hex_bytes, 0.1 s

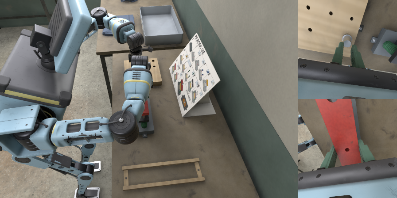R -45 780 719, 0 100 0, 99 0 10, 52. L -77 825 967, 0 100 0, 11 0 -99, 20. Base. Camera 1757, -1 75 67, 100 1 0

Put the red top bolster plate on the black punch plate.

7FC7FE80B8008008009EB800800800800800800D1E800800800
